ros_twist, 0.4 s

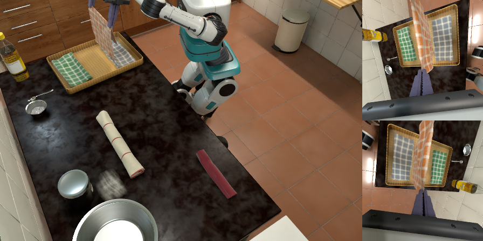R 586 -256 1039, 35 13 -93, 86 33 38, 2. L 501 -36 1039, 35 14 -93, -86 -33 -38, 2. Base. Camera 486 1357 1897, -16 -62 -77, -97 24 0

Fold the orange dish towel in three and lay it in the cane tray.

right_twist: {linear: {x: 0.001, y: 0.001, z: -0.008}, angular: {x: 0.00, y: 0.00, z: 0.00}}
right_gripper: {position: 0.001}
left_twist: {linear: {x: 0.000, y: 0.000, z: -0.010}, angular: {x: 0.00, y: 0.00, z: 0.00}}
left_gripper: {position: 0.001}
cmd_vel: {linear: {x: 0.000, y: 0.000}, angular: {z: 0.000}}
